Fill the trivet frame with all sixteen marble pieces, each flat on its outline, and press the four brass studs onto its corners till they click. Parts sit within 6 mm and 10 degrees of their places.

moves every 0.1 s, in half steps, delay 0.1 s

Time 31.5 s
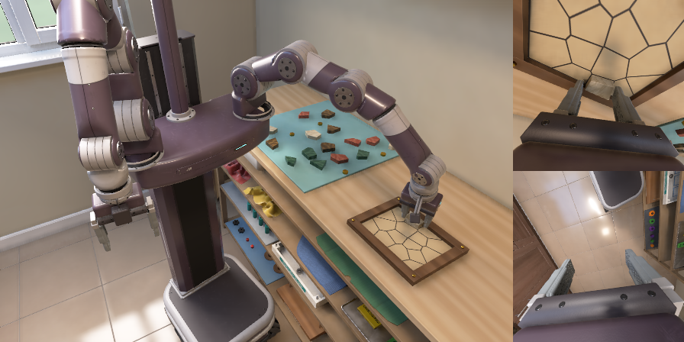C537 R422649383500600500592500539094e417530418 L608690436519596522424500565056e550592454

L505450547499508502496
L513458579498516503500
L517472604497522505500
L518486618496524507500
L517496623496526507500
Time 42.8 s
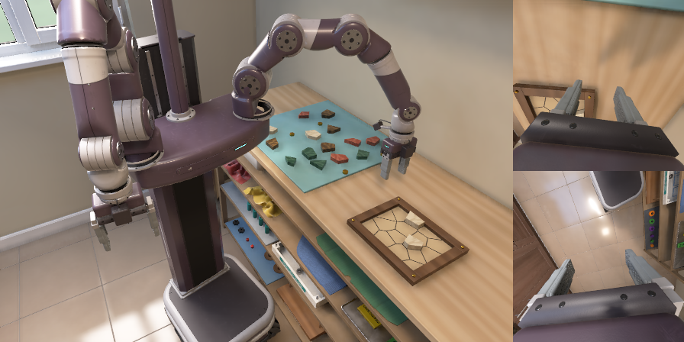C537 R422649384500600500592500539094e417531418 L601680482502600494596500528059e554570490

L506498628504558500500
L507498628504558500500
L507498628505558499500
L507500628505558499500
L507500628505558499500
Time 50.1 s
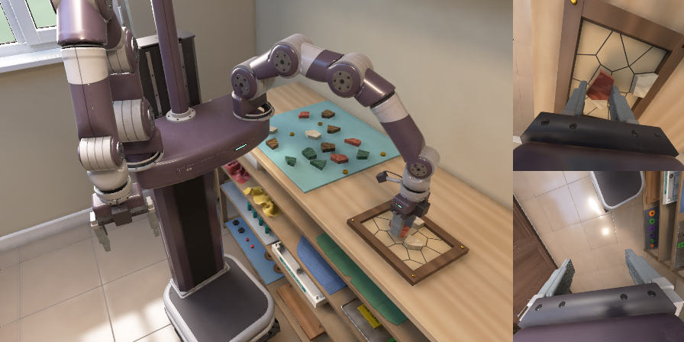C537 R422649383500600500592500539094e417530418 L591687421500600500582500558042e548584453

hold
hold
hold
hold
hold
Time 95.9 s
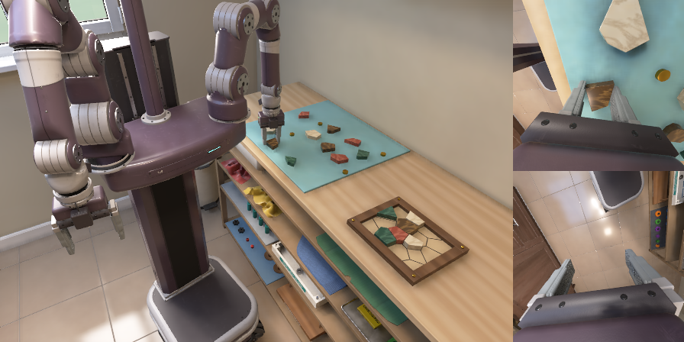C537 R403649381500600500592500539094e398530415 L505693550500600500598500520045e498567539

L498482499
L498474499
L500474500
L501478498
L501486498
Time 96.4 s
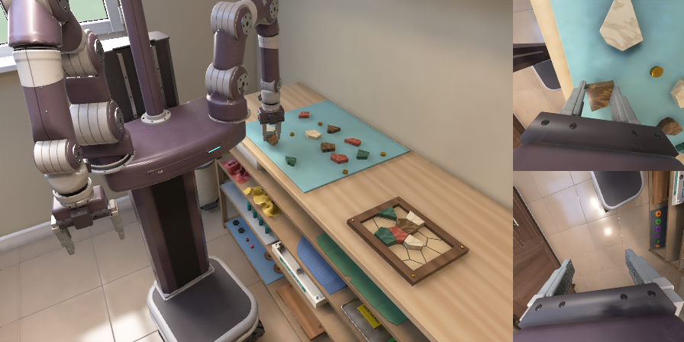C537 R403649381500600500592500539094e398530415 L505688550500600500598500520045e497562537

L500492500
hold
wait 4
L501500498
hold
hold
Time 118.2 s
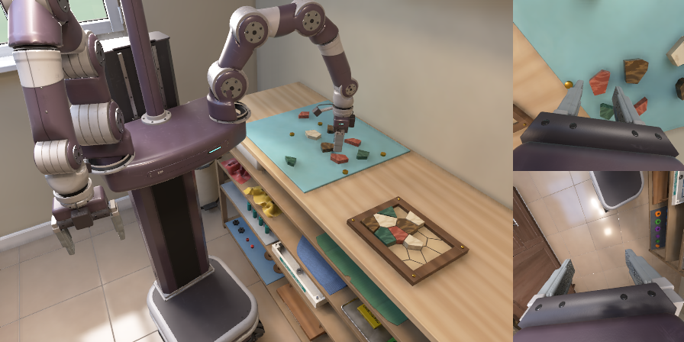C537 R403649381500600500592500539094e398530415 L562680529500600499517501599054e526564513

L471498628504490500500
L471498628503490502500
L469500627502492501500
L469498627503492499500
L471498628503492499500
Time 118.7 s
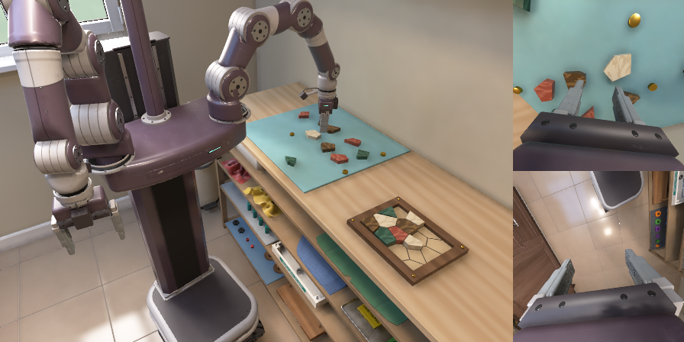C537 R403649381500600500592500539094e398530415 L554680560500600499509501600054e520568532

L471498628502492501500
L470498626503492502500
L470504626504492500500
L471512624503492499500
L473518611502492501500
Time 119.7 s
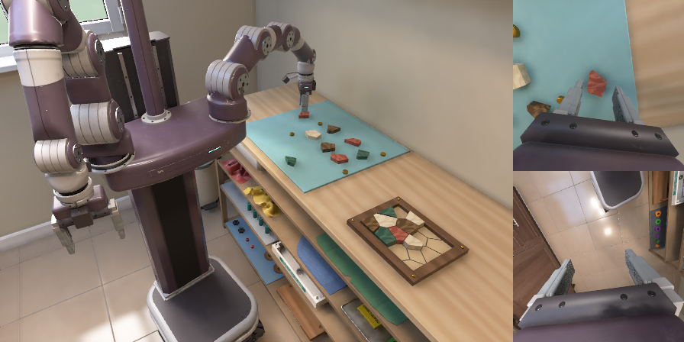C537 R403649382500600500592500539094e398530415 L543687607500600499499501600054e511592558

hold
hold
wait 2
L500498496
hold
hold
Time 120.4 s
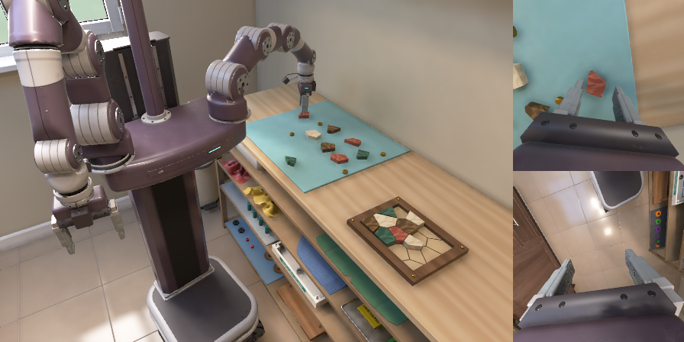C537 R403649382500600500592500539094e398530415 L543687607500600500499500600054e512592557

hold
L499506495
L499516490
L499522493
L499522497
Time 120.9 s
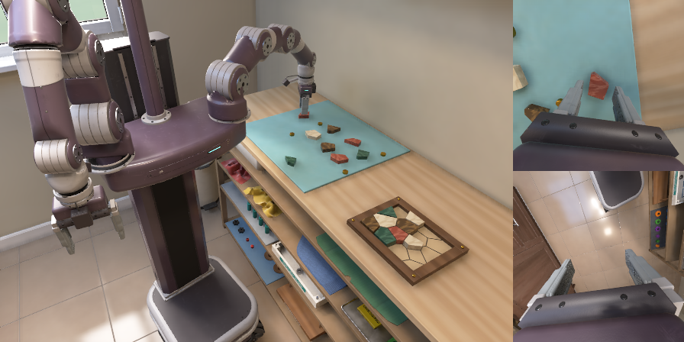C537 R403649382500600500592500539094e398530415 L543690606500600500499500600054e512594557

L499516497
L499510497
L499506497
hold
hold
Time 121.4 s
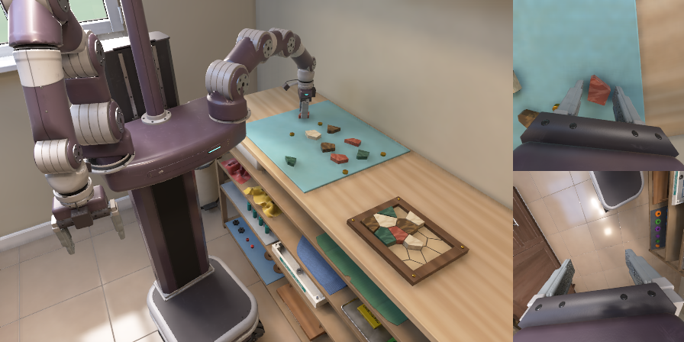C537 R403649382500600500592500539094e398530415 L543694606500600500499500600054e512596558

L498498499502500501479
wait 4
L499496497500500500495
hold
L499494497
L499490497
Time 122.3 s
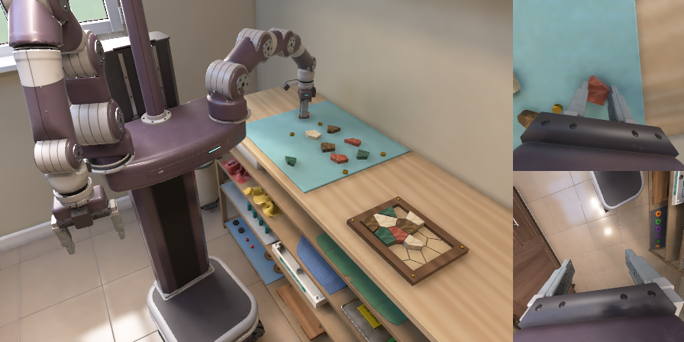C537 R403649382500600500592500539094e398530415 L543693606499600500499500600037e512596557

L499480497
L499470497
L498462499
L498462496
L499468497
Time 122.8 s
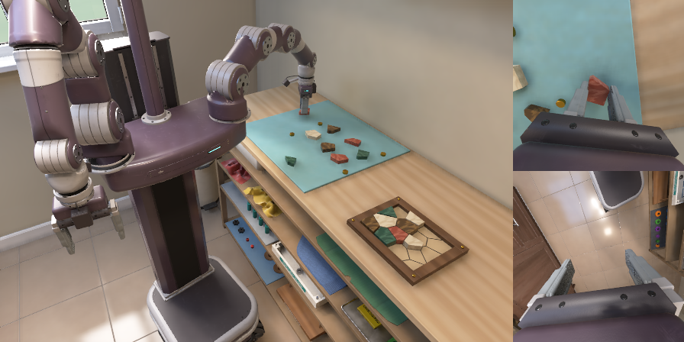C537 R403649382500600500592500539094e398530415 L543687606500600500499499600037e512590557

L499478497
L499488497
L500492500
hold
hold
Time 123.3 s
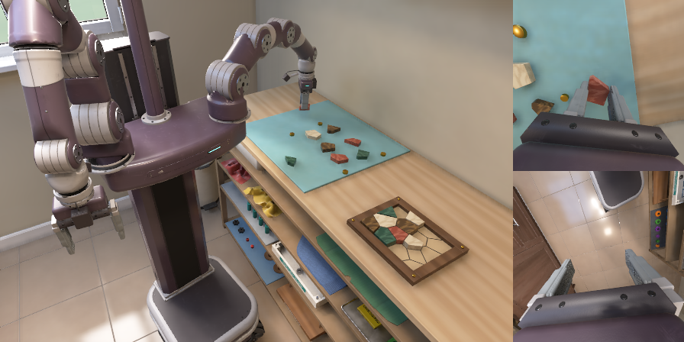C537 R403649382500600500592500539094e398530415 L543683606499600500499500600037e512588556

hold
B503500500
B513500500
B528500501
B541501501
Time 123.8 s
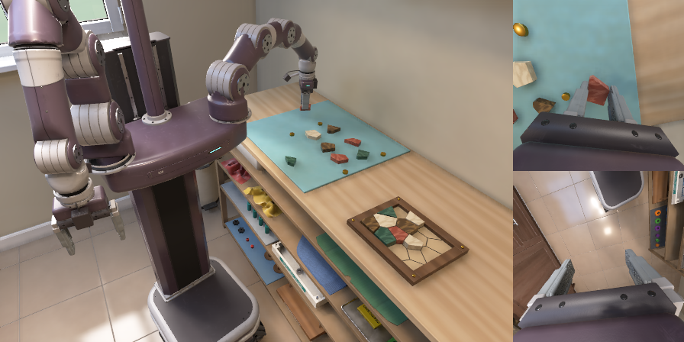C537 R405648378501600499592499539094e402530410 L546683603500600500499500600037e515588552

B551502501
B557502501
L498498499 B560501502
B559501502
B554501501
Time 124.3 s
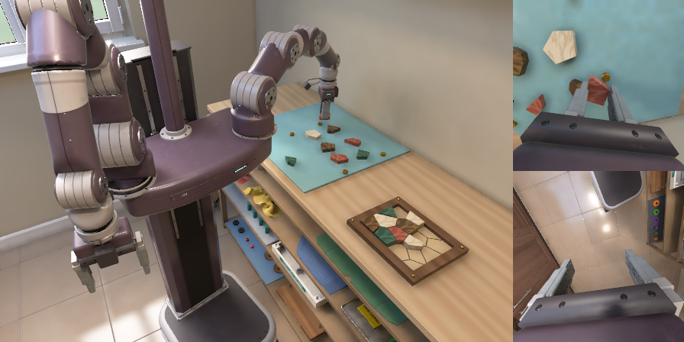C537 R426649353500600500592500539094e421530387 L565683579499600500498500600037e534588529

B544501501
B532501501
B518500500
hold
hold
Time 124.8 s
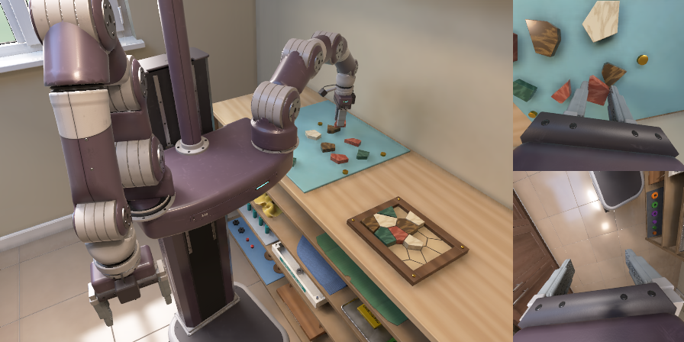C537 R436649341500600500592500539094e431530375 L575683567499600500498499600037e543588518

hold
hold
hold
hold
hold
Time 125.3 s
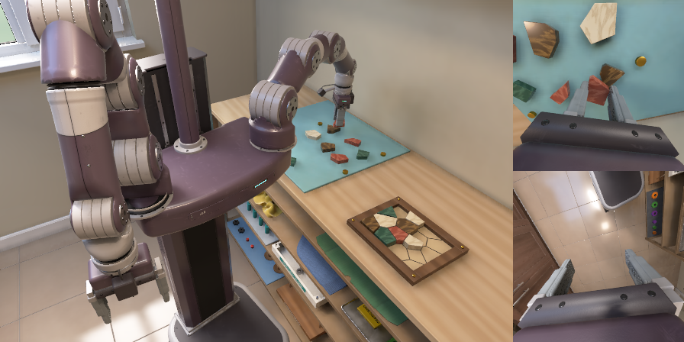C537 R436649342500600500592500539094e431530375 L574683567499600500498500600037e543588518

hold
L500494484500496500500
L503492463500490500500
L508488429500482500500
L513486397500474500500
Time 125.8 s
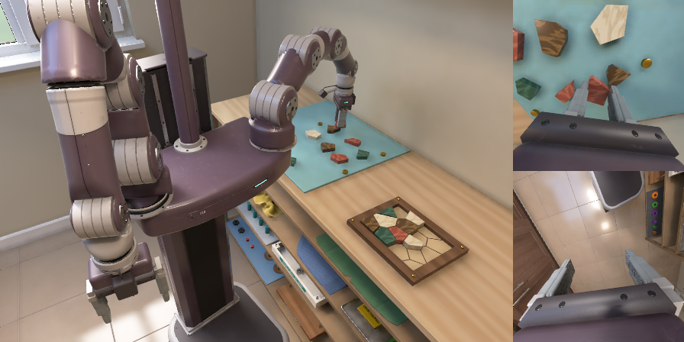C537 R435649342500600500592500539094e431530375 L575682560500600501490499600037e544581514

L514486379500468500500
L516490371497466501500
L515496368496466500500
L515498368498466499500
L515498368498464499500
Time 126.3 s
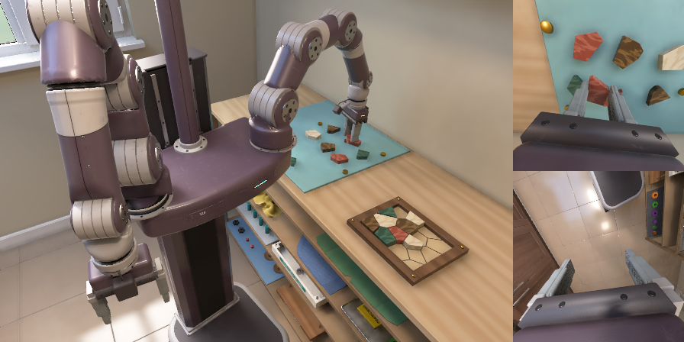C537 R435649342500600500592500539094e431530375 L580680526500600501460499592037e548567496

L516498367497464501500
L516498367497466501500
L517500369497466498500
L515500368497464498500
L515498368498464499500
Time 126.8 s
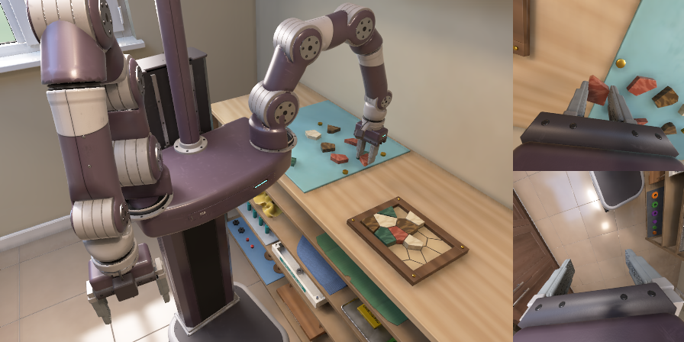C537 R436649342500600500592500539094e431530375 L585680491500600501432499574037e554561477

L515498368498464499500
L516498367497464498500
L516498367496466500500
L515498368497466501500
L515498368498464499500
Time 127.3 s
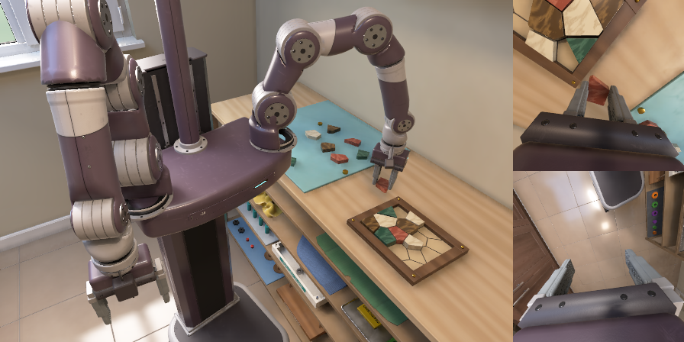C537 R436649342500600500592500539094e431530375 L590680456499600501412499548037e557560455

L515498368497464498500
L517498369497466498500
L517500369497466501500
L515508368497464501500
L515516373497466498500
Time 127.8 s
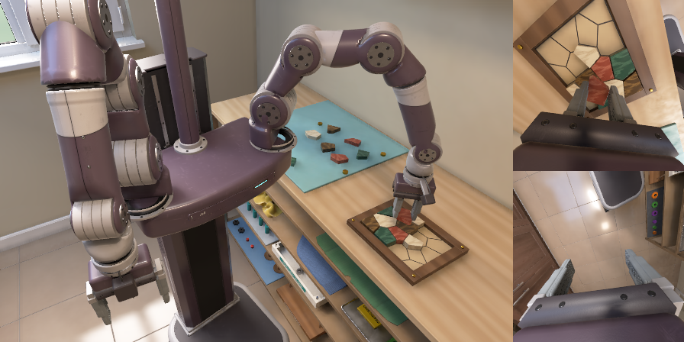C537 R436649342500600500592500539094e431530375 L595681421499600501401499517037e559565434

L512522394497472498500
L509524420498478499500
L506520457498488499500
L502512485
L500506496
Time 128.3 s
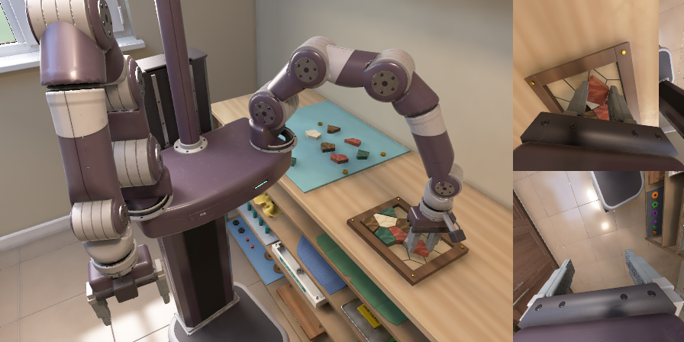C537 R436649341500600500592500539094e431530375 L597687404500600500400500501037e560573423

hold
hold
hold
hold
hold
L497498505
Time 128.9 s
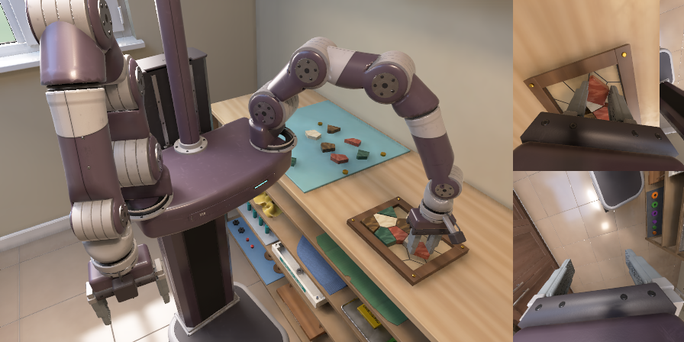C537 R436649341500600500592500539094e431530375 L597687403500600500400500501037e560573423

hold
hold
L499498502
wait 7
L499500502
L499504502
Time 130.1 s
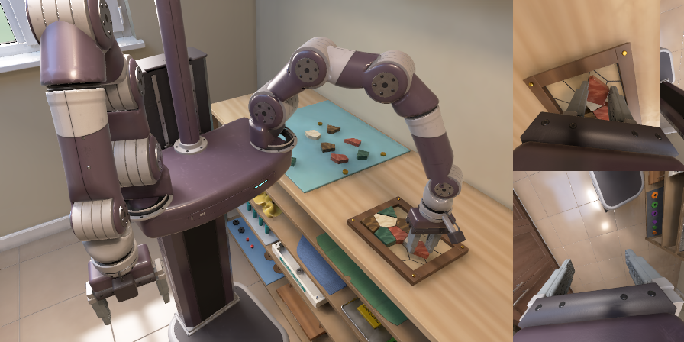C537 R436649341500600500592500539094e431530375 L597688404500600500400500501037e561573423

L500508500
L500508500
L497508501
L497510501
L499510502
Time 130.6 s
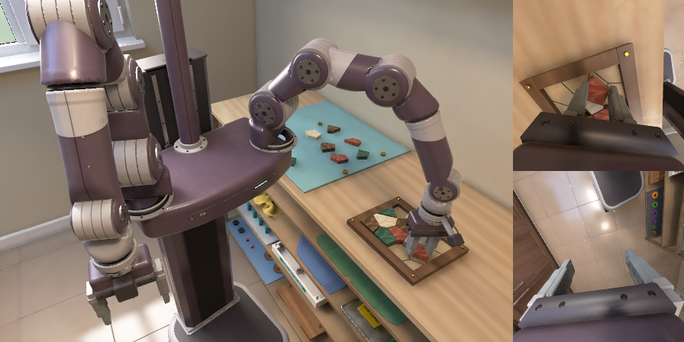C537 R436649341500600500592500539094e431530375 L597690404500600500400500501037e561575423

L501508503
L501506503
L499506502
L499504502
hold
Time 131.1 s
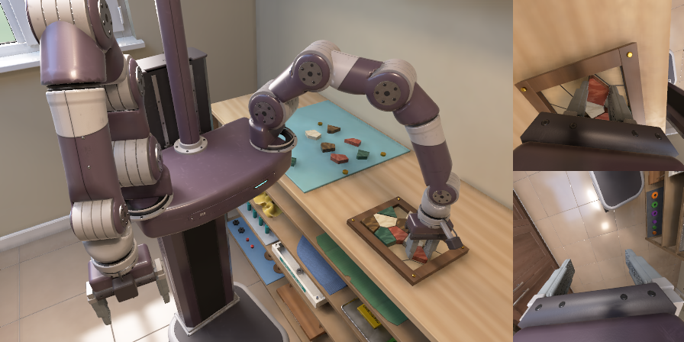C537 R436649342500600500592500539094e431530375 L598693404500600500400500501037e562577423

hold
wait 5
L498498499500500500514
L498498499500500500505
hold
L499498502
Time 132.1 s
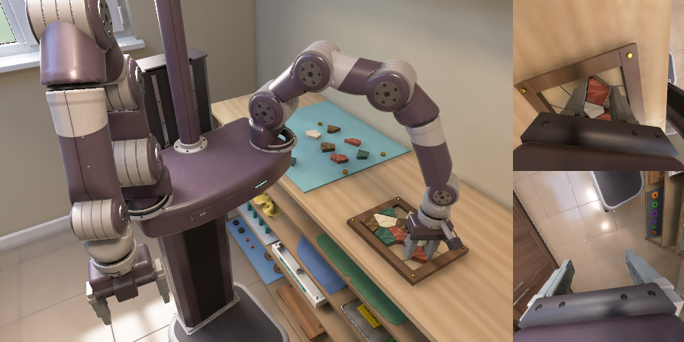C537 R436649341500600500592500539094e431530375 L598693404500600500400500501042e562578423

L499496502
L499486502
L498472503498500499524
L493458517500498500500
L487448534500496500500
L478454566500492500500
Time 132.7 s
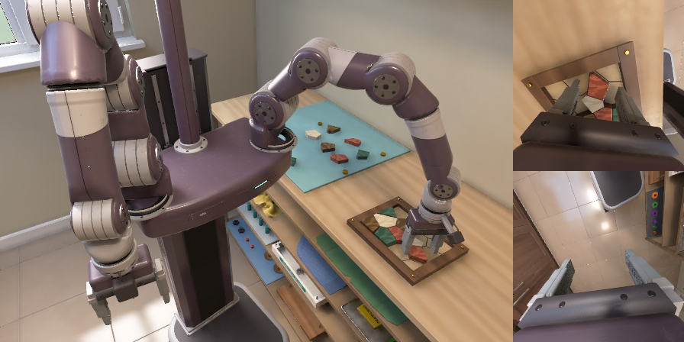C537 R436649341500600500592500539094e431530375 L597686406500600500400500500066e560570426

L470466598500490500500
L465482618502488501500
L462494623502488501500
L461500625502488501500
L460500627502488501500
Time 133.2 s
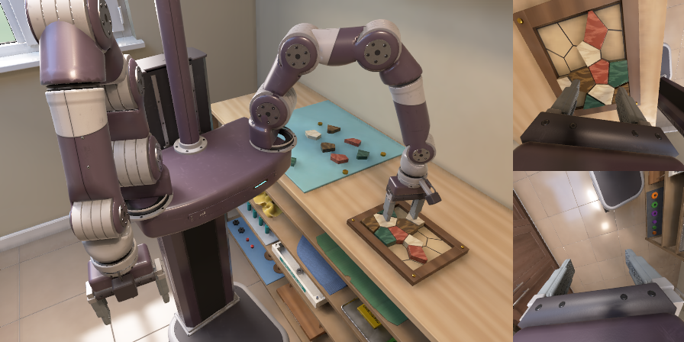C537 R436649342500600500592500539094e431530375 L587680437501600499401501489066e556560444

L462500628502488501500
L462500628502488501500
L460500627502486501500
L460500627502486501500
L462500628504488500500
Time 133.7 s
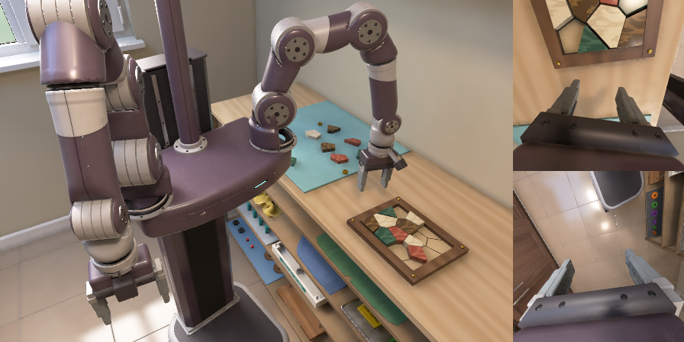C537 R435649342500600500592500539094e431530375 L577680471501600498403500477066e552557466

L459500629503488502500
L460498627503488502500
L462498628503486502500
L462498628503486499500
L460500627502488501500
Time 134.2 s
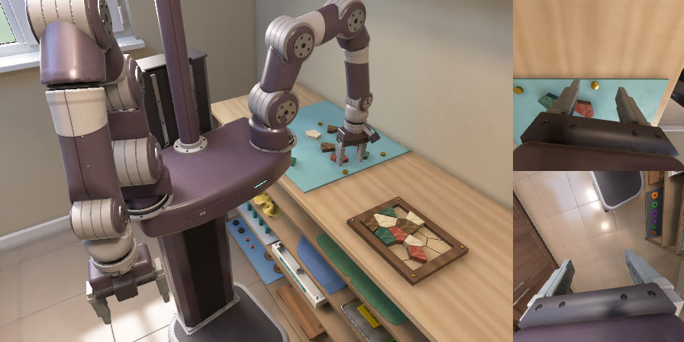C537 R435649342500600500592500539094e431530375 L567680501500600499406500467066e544558487

L460498627503488502500
L460498627503488502500
L460498627503488502500
L460500627503486502500
L461508625504486500500
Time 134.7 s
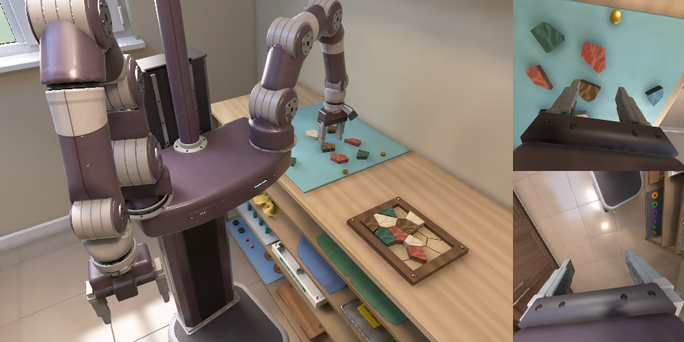C537 R435649342501600500592500539094e431530375 L556680538500600499411500455066e535565506

L462516623503488499500
L469522602502490501500
L476524574503492502500
L486520540
L496514516
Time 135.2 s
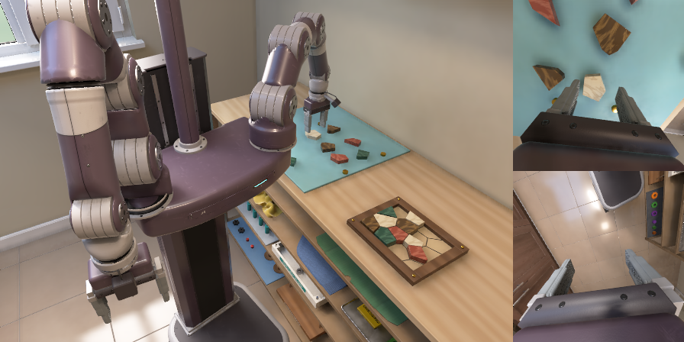C537 R435649342501600500592500539094e431530375 L548686561500600499414499448066e530577518

L499506502
L500500500
hold
hold
hold
L499498497
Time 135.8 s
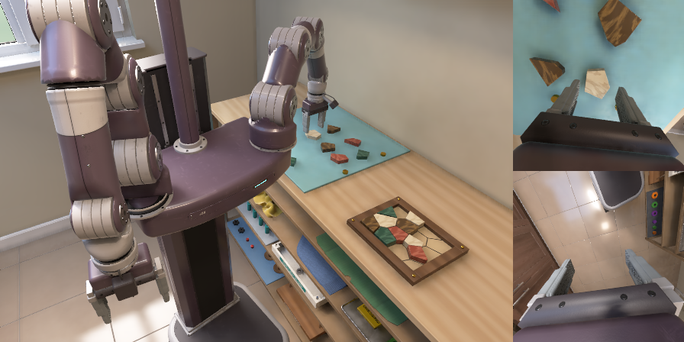C537 R435649342500600500592500539094e431530375 L548687562500600500415500448066e530578518

L499498495
hold
hold
hold
L502506497500498500500
L504514493
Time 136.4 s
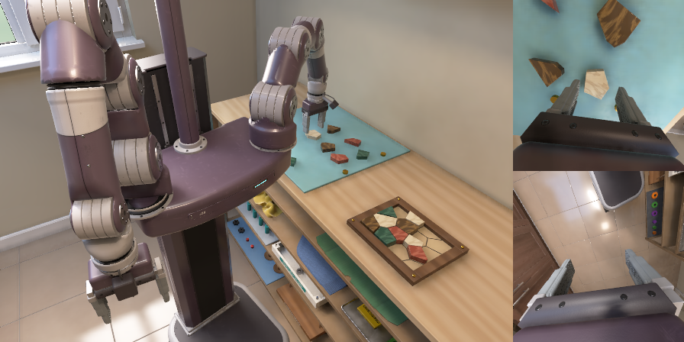C537 R435649342500600500592500539094e431530375 L548688562500600500415500448066e530578518

L501520494500498500500
L499522497
L498518499
L499512497
L501504498
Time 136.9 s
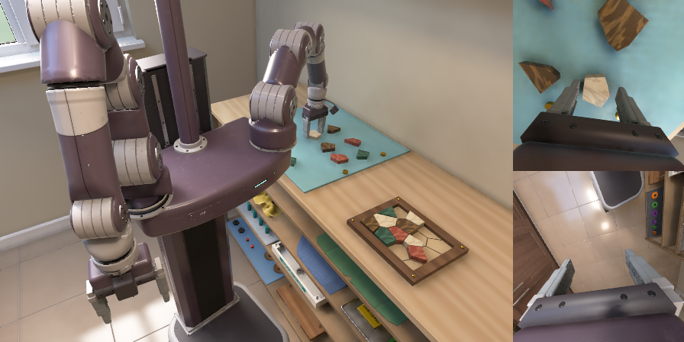C537 R435649342500600500592500539094e431530375 L549693561500600500415500447066e531582519

hold
hold
L499498497500500500480
hold
hold
hold
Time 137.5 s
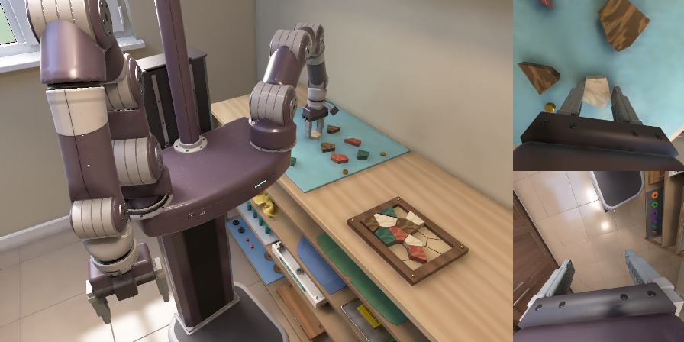C537 R435649342500600500592500539094e431530375 L549694561500600500415500447050e531583519

hold
L498498499501500498495
hold
L499496497500500500500
L499492497
L501480498
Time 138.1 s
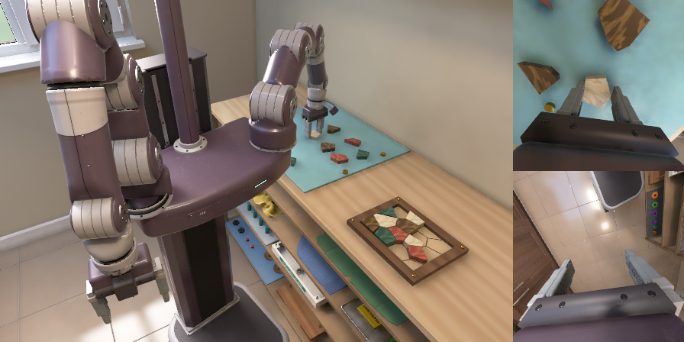C537 R435649342500600500592500539094e431530375 L549693561500600500415500447050e531582519

L499472497
L499472497
L499476497
L498484499
L499492497
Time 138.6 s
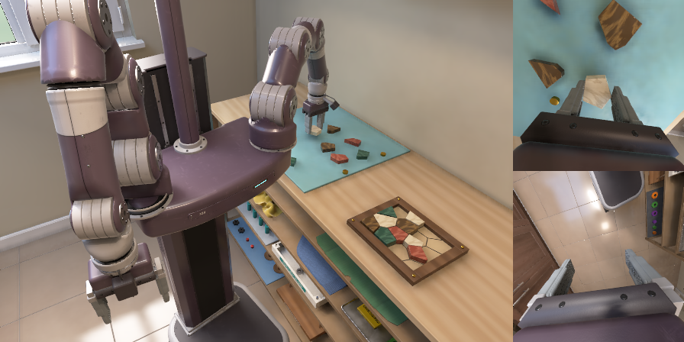C537 R435649342500600500592500539094e431530375 L549688561500600500415500447050e530578518

hold
hold
hold
L504490484500506500500
L512482467500516500500
L527474437500534500500
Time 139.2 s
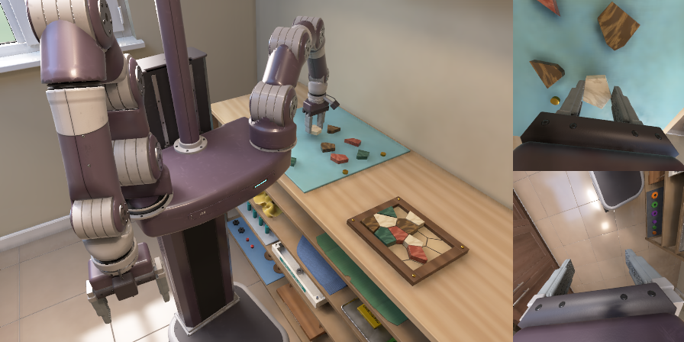C537 R435649342500600500592500539094e431530375 L550686559500600500413500450050e531575516

L539470407500550500500
L546472391500560500500
L550478384497564501500
L551488382497566501500
L551496382498566499500
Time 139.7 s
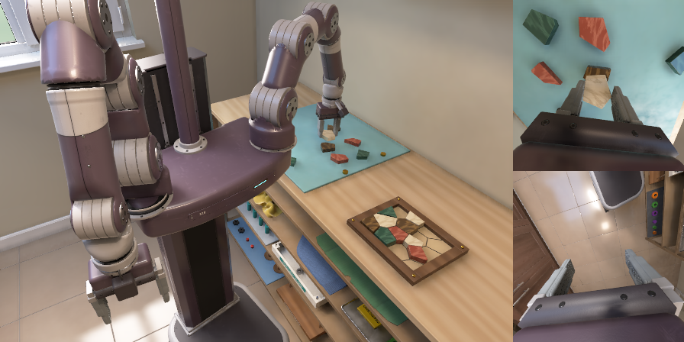C537 R435649342500600500592500539094e431530375 L562680534500600501400500498050e540563501

L550500381498564499500
L550498381498564499500
L551498382498566499500
L551498382497566501500
L551498382497566501500
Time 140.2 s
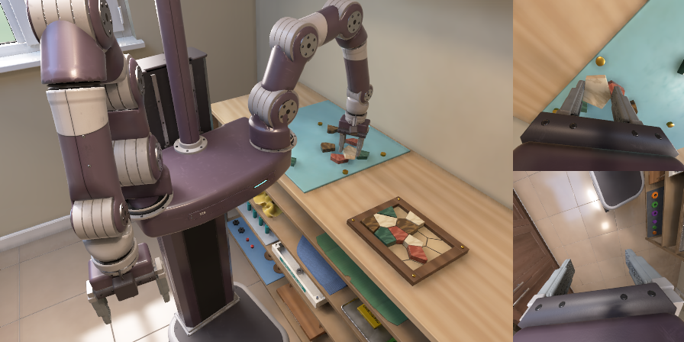C537 R435649342500600500592500539094e431530375 L576680503500600501417499556050e550560482

L551498382498566499500
L551498382498566499500
L551498382497566498500
L551498382497564498500
L551498382498566499500
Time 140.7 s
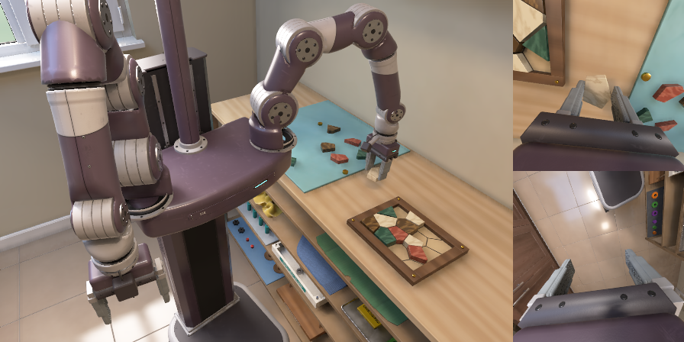C537 R436649342500600500592500539094e431530375 L590680471500600501465499594050e558561463

L549498383497566501500
L550496384497564501500
L551496382498566499500
L550500384498566499500
L550508384498564499500
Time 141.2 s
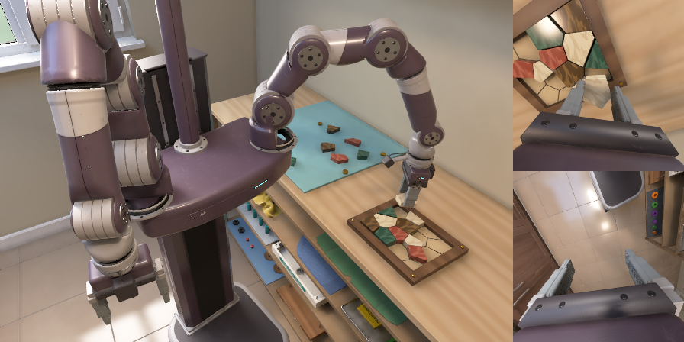C537 R436649342500600500592500539094e431530375 L604680440499600501525499597050e564566443

L550514388497562498500
L542522406497552498500
L531526430498540499500
L516522461498522499500
L506514485499508497500
